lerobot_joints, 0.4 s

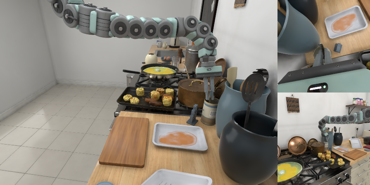R joints 20 26 -19 3 -34 -31 -68, 798 -45 140, 11 -43 -90, -99 5 -15, 10. Torso joints 466. Base. Camera 567 -799 503, -13 89 -43, 99 14 0
{"j1.pos": 20.0, "j2.pos": 25.9, "j3.pos": -19.4, "j4.pos": 2.9, "j5.pos": -33.8, "j6.pos": -31.1, "j7.pos": -68.2, "grip.pos": 9, "t1.pos": 465.8, "forward.pos": 0.0, "left.pos": 0.0, "turn_left.pos": 0.0}

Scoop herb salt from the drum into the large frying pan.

{"j1.pos": 35.5, "j2.pos": 22.0, "j3.pos": -27.6, "j4.pos": 7.7, "j5.pos": -37.8, "j6.pos": -32.6, "j7.pos": -74.3, "grip.pos": 0, "t1.pos": 465.8, "forward.pos": -0.1, "left.pos": -0.1, "turn_left.pos": 0.0}
